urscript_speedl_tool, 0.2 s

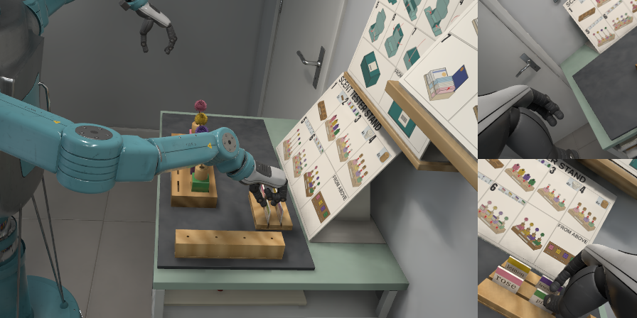R 157 646 891, 18 96 22, 98 -19 2, 0, tips 15 35 123, 16 58 125, 7 43 72. L -186 502 1422, -1 100 0, -96 -1 -29, 50, tips 15 -14 124, 24 -79 125, 6 -79 125. Base. Camera 715, 7 52 85, 99 -13 0

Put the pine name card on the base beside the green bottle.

speedl(in_tool([-0.008, -0.007, 0.041, 0.00, 0.00, 0.00]), a=5) # right
rq_move(243) # right
set_thumb([0.000, 0.000, 0.000]) # right
set_index([0.000, 0.000, 0.000]) # right
set_middle([0.000, 0.000, 0.000]) # right
speedl(in_tool([0.000, 0.000, 0.000, 0.00, 0.00, 0.00]), a=5) # left
rq_move(123) # left
set_thumb([0.000, 0.000, 0.000]) # left
set_index([0.000, 0.000, 0.000]) # left
set_middle([0.000, 0.000, 0.000]) # left
set_base([0.000, 0.000, 0.00])
